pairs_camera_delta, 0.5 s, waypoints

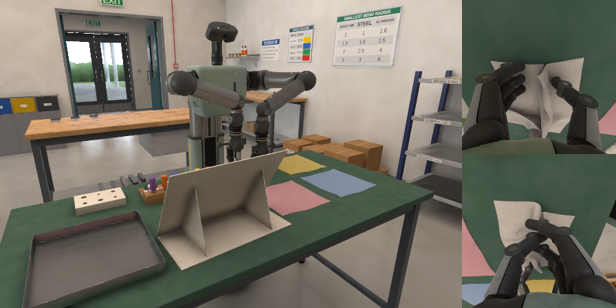R 22 55 1407, 0 95 32, -50 -27 82, 0, tips 0 7 141, 23 -12 141, 0 15 151, -23 -11 141. L 153 78 1488, -1 95 32, 50 28 -82, 43, tips 0 30 144, 23 -31 147, 0 -31 147, -23 -31 147. Base. Camera 537, 0 -95 -30

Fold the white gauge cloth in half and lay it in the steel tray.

R: position x=+0 y=+0 z=+0 rotation rx=+0.3 ry=-0.1 rz=+0.2 thumb thumb_x=+0 thumb_y=+13 thumb_z=-10 index index_x=+0 index_y=+1 index_z=+0 middle middle_x=+0 middle_y=-28 middle_z=-12 ring ring_x=+0 ring_y=+1 ring_z=+0 | L: position x=+1 y=+3 z=+0 rotation rx=+0.0 ry=+0.0 rz=+0.1 grip=-31 thumb thumb_x=+0 thumb_y=-21 thumb_z=-6 index index_x=+0 index_y=+13 index_z=-3 middle middle_x=+0 middle_y=+13 middle_z=-3 ring ring_x=+0 ring_y=+13 ring_z=-3 | base forward=+1 left=+0 turn_left=+0.0
